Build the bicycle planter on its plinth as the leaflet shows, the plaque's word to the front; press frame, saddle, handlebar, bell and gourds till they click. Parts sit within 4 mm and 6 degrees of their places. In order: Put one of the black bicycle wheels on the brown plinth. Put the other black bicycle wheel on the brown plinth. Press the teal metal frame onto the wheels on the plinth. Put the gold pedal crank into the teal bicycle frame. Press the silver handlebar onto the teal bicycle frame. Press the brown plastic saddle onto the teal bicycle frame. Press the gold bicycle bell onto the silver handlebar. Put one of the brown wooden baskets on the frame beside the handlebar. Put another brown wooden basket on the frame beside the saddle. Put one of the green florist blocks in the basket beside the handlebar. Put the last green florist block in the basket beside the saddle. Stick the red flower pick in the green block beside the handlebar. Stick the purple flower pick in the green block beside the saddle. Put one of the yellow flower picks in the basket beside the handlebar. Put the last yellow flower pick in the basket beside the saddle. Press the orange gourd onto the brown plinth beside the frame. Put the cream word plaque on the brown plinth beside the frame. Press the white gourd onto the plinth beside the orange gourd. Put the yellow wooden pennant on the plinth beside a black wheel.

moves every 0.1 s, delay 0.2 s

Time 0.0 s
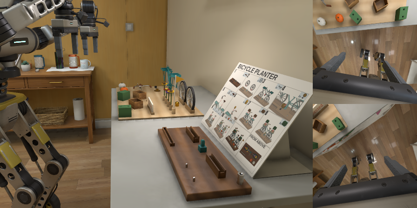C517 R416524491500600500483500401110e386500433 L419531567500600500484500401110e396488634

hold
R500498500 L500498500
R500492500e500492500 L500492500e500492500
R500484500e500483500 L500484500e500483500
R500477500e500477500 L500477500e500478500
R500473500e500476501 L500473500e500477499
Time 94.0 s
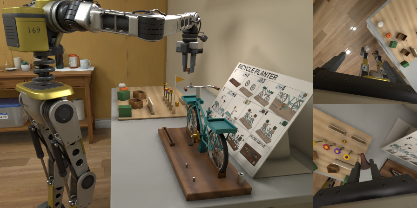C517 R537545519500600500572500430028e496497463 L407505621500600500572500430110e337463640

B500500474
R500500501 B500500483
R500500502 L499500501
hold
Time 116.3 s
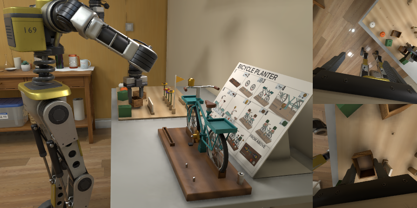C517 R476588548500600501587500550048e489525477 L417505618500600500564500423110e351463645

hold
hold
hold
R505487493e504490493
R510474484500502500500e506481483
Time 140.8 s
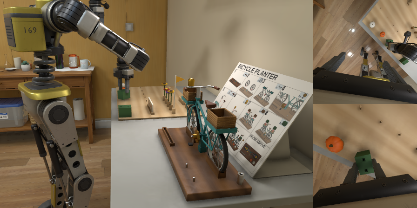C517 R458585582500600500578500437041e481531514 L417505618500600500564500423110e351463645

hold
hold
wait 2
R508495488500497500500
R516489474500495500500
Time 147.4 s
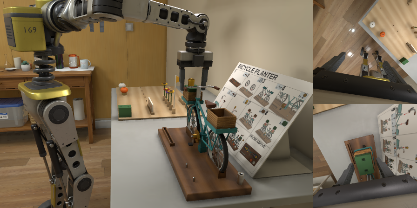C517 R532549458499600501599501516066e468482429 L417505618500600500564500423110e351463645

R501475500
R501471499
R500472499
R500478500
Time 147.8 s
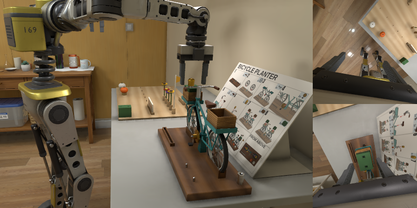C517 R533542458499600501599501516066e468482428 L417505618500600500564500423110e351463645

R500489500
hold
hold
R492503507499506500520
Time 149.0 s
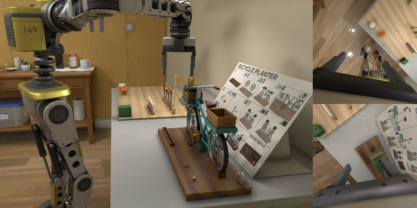C517 R519539471498600495598501481086e465479427 L417505618500600500564500423110e351463645

R474515523498519502500
R474515523497519502500
R475515524497519502500
R474515523498519502500
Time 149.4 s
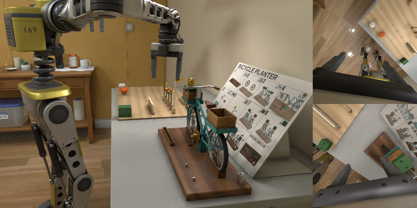C517 R508545480495600492589501455086e468481428 L417505618500600500564500423110e351463645

R474515523498519502500
R474515523498519502500
R474516524498518503500
R474515524498518503500
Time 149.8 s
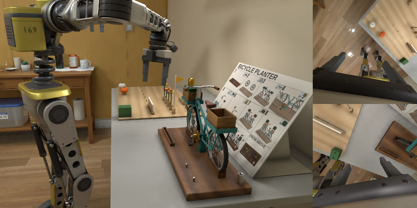C517 R498552491490599490573501432086e473485432 L417505618500600500564500423110e351463645

R474515524498519503500
R474515524499519503500
R474515524499519503500
R474515524499519503500
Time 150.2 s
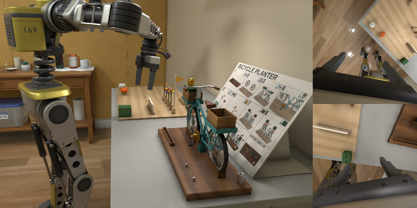C517 R487558501484598490552500415086e479492437 L417505618500600500564500423110e351463645

R474515524499518503500e510516516
R477513522500516503500e509511515
R482510518500514502500e506511512
R489506510500508501500e503507507
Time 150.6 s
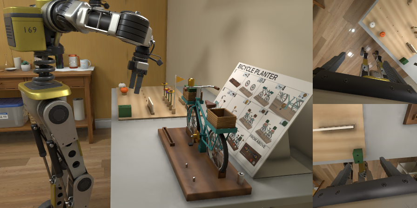C517 R476565511477597494527500404086e483500444 L417505618500600500564500423110e351463645

Re501502503
R500500501
hold
R500502500500500500480
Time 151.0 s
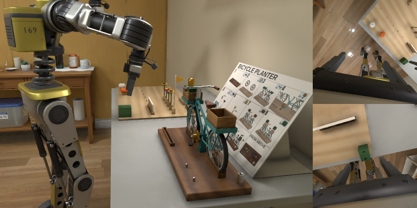C517 R471568516475597496515500401086e485503447 L417505618500600500564500423110e351463645

R497513499
R494526499500500501500
R492533499
R492533499
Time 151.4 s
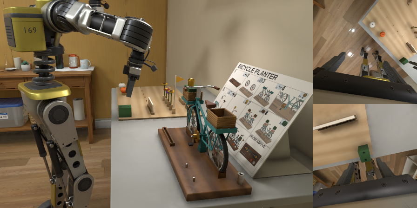C517 R470572516475597497515500401066e485503448 L417505618500600500564500423110e351463645

R493526499
R495518499
R497509500
R499503500
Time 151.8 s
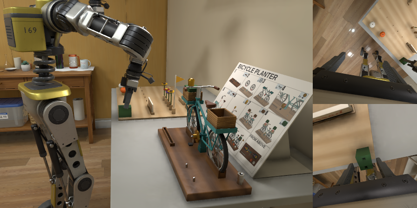C517 R467584516474596497515501401066e485509449 L417505618500600500564500423110e351463645

hold
R500500500500500500460
R500500500500500500460
R500500500500500500460
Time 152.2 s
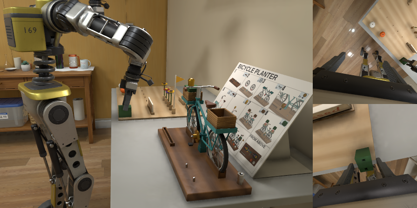C517 R466586516474597497515500401066e485510450 L417505618500600500564500423110e351463645

R500500500500500500490
R500498500500500500490
R500490500500500500490
R500483500
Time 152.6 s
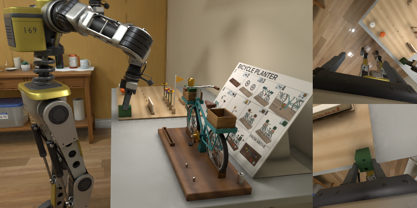C517 R466586516474597497515500401041e485510450 L417505618500600500564500423110e351463645

R500487500
R501495500
R500499500
hold
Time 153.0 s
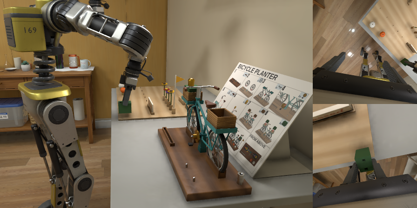C517 R466581516474597497515501401041e485508449 L417505618500600500564500423110e351463645

R500499498
R503495486500496500500
R505490471500491500500
R508485458500487500500
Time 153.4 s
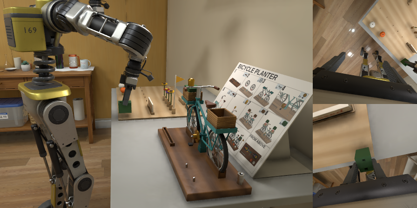C517 R466580515474597496515501401041e485507448 L417505618500600500564500423110e351463645

R509482452500485500500
R511482449499485500500
R512482449499484500500
R513481450499484500500
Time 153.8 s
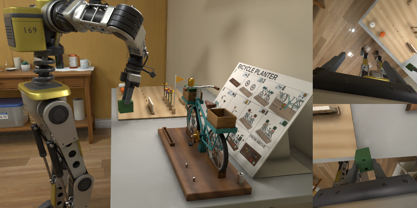C517 R470573497476597492534501406041e478495437 L417505618500600500564500423110e351463645

R514481450499484500500
R516481450500483500500
R518481451500483501500e467470488
R520481452499483500500e469477490
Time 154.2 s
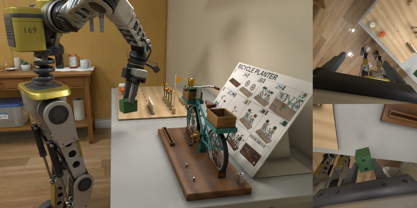C517 R475565476478597486555500416041e465477427 L417505618500600500564500423110e351463645

R522481453499483500500
R525480454499483500500
R527480456499483500500
R529480457500483500500
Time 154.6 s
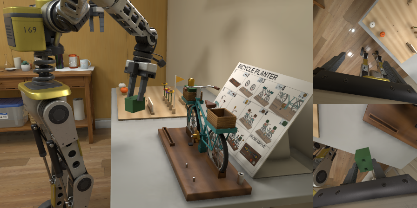C517 R483557455482597481574501432041e452465423 L417505618500600500564500423110e351462645

R531481458500482500500
R534481460499482500500
R536480463499483500500
R538480464500483500500e505508499
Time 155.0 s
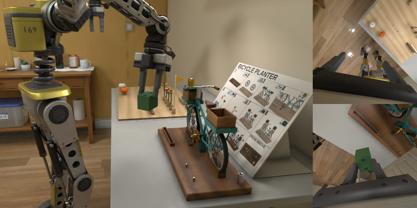C517 R496548436487597477588501453041e446461423 L417505618500600500564500423110e351463645

R539481465500483500500
R540481467499483499500
R541482468499484499500
R543484468499484500500
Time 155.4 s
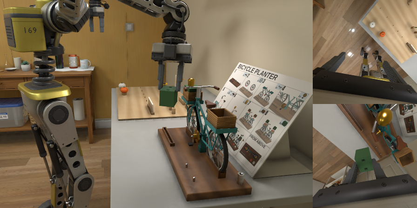C517 R512540421493597475597501476041e448463423 L417505618500600500564500423110e351463644

R545488469499483500500
R544494471499484499500
R541500474499485499500
R532506480499488500500
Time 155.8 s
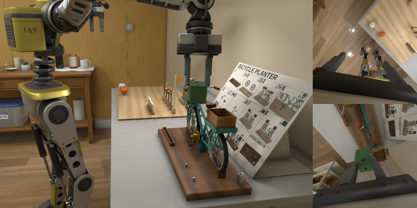C517 R530534407499597474600501499041e457469424 L417505618500600500564500423110e351463644

R522510487499492500500
R512508493499496499500
hold
hold
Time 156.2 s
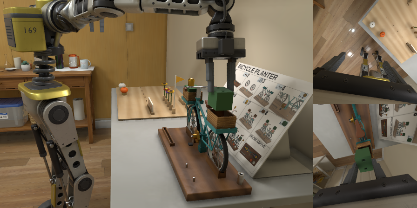C517 R541536399503597474599501514041e469479429 L417505618500600500564500423110e351463644

hold
hold
R501502500
R502504500501499501500
R501506500
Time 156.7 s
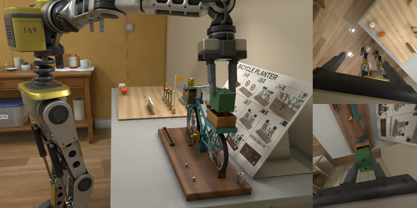C517 R542537399504596474599500515041e469480430 L417505618500600500564500423110e351463645

R500507500
R500506500
R500505500
R500506500
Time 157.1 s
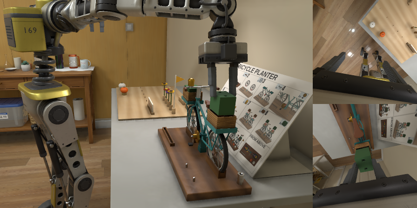C517 R542538399503597475599501516041e470481430 L417505618500600500564500423110e351463644

R500506500
R500506500
R500506500
R500506500
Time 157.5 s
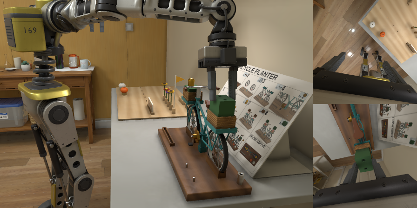C517 R542541399503597475599501516041e471482430 L417505618500600500564500423110e351463644

R500506500
R500506500
R500506500
R500505500
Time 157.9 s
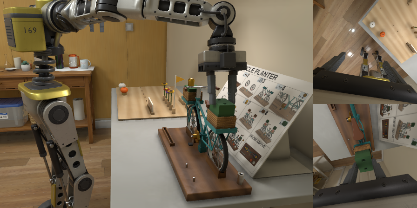C517 R542544399503597474599501515041e471482430 L417505618500600500564500423110e351463644

R500505500
R500506501
R500506501
R500505500
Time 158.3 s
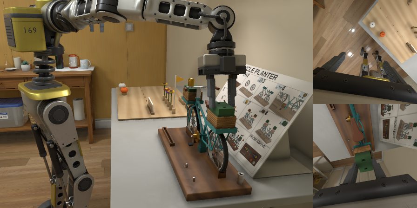C517 R542546399503597474599501515041e471483431 L417505618500600500564500423110e351463644

hold
hold
hold
R500501500500500500525
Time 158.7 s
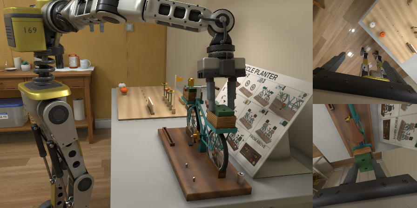C517 R542548399503597475599501515041e471483431 L417505618500600500564500423110e351463644

hold
hold
hold
R500497501
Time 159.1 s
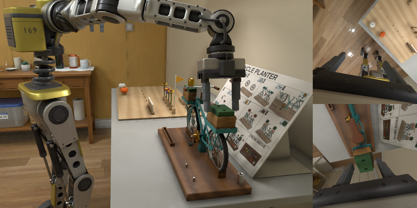C517 R542548399503597475599500515066e471483431 L417505618500600500564500423110e351463644

R500491502
R499482504
R499475506
R499472506
R500473504
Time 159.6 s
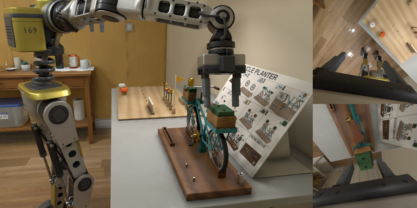C517 R542544400503597475599501516066e470482430 L417505618500600500564500423110e351463644

R500479501
R500490500
hold
hold
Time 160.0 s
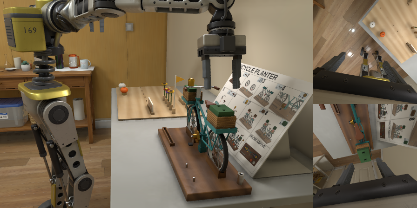C517 R542534402504597475599500516066e469479429 L417505618500600500564500423110e351463644

hold
hold
R495501516501502500511
R490503533501505500500
R485504546502507500500
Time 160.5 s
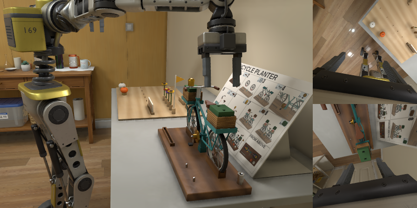C517 R542533402503597475599501515066e469479429 L417505618500600500564500423110e351463644

R484505551503507500500
R484505553503507501500
R484505553503508501500
R485505553503508500500
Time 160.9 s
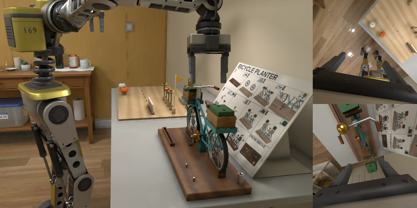C517 R536535422501597477600500506077e464475427 L417505618500600500564500423110e351463644

R486504554503507500500
R486504554503507500500
R486505554503508500500
R487505553503508500500
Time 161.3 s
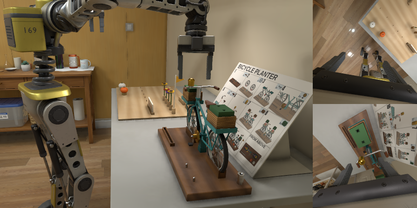C517 R530537445499598480600500495077e464475427 L417505618500600500564500423110e351463644

R488505554503507500500
R489505554503507500500
R489505554503508500500
R490505554503508500500
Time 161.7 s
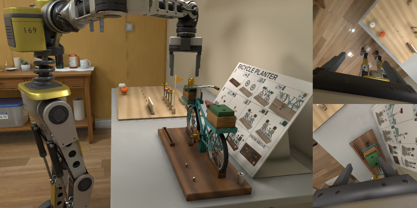C517 R525539468497599484599500484077e470480430 L417505618500600500564500423110e351463644

R491505554503508499500
R492505554503507499500e522527526
R492505554503507499500
R493504555503508499500
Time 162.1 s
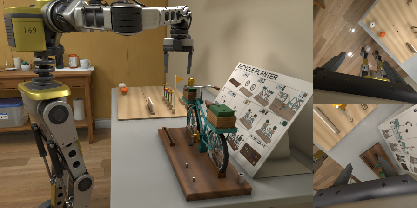C517 R521541491497599488596500472077e479492438 L417505618500600500564500423110e351463644

R494505554503508500500
R494505554503507500500e518517540
R495505554503507499500e516509540
R496506554503507498500e514504539
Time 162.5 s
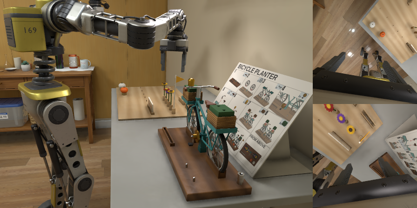C517 R519543514496600493592501462077e489503453 L417505618500600500564500423110e351463644

R496510554502507499500e512504542
R496516552502507499500
R496521550503507499500
R497525548503507498500
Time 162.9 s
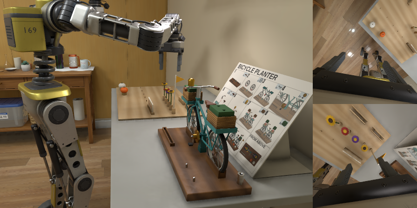C517 R517546537497600496588500452077e495506470 L417505618500600500564500423110e351463644

R498526546502506498500
R498523542502505499500
R498519535502505499500
R499511520
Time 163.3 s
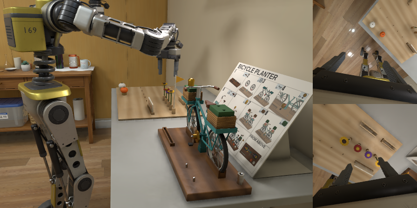C517 R516555555499600498583500445077e496511488 L417505618500600500564500423110e351463644

hold
R501501500
hold
hold
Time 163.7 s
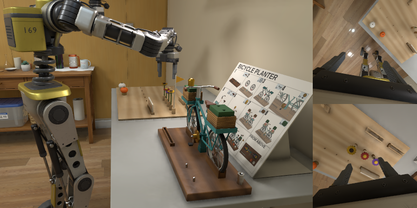C517 R516560565500600500581500441077e495514496 L417505618500600500564500423110e351463644

R499514500500500500480
R499527499
R499535499
R500534500
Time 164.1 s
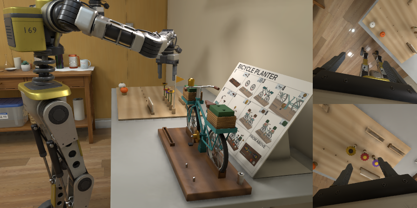C517 R516564565500600500581500441060e495515496 L417505618500600500564500423110e351463645

R500528501
R500519501
R500509500
hold
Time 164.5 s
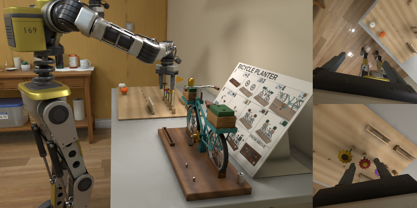C517 R516577565500600500581500441057e492520497 L417505618500600500564500423110e351463645

hold
R500500500501500500460
R500500500500500500460
R500500499500500500460
R500500500500500500468
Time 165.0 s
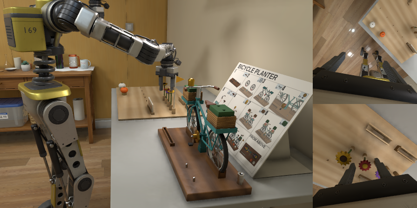C517 R516579565500600500581500441055e492521497 L417505618500600500564500423110e351463645

hold
hold
R500495500
R500486500
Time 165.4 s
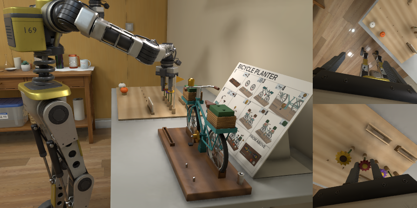C517 R516579565500600500581500441032e492521497 L417505618500600500564500423110e351463645

R500475500
R500468500e507485498
R500473500
R500487499
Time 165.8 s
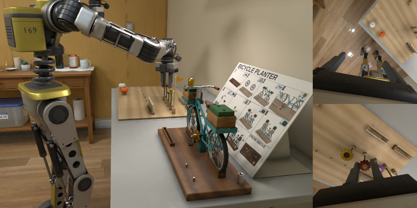C517 R516571565500600501581500441032e493519496 L417505618500600500564500423110e351463645

hold
hold
hold
R500487492
R500474483500501500500
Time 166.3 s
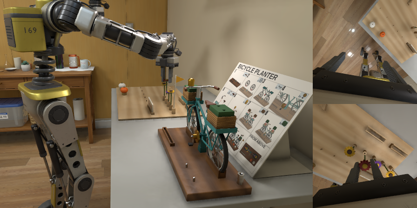C517 R516566564500600500581500441032e494516496 L417505618500600500564500423110e351463644

R500466472500502500500
R500466464499503500500
R500470457500503501500
R500476453500503501500
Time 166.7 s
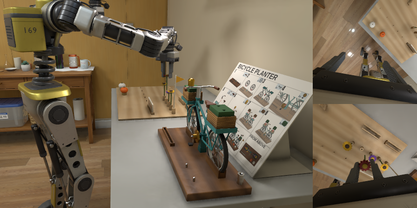C517 R516557558500600501580500440032e496513489 L417505618500600500564500423110e351463644

R501480449499504501500
R502482449499504501500
R504483448499504501500
R505485448499504500500
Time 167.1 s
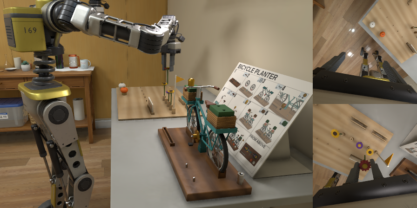C517 R516546538500600501577500436032e495508471 L417505618500600500564500423110e351463645

R507485448500504500500
R508486448500503501500
R510486449499503501500
R511486450499504500500
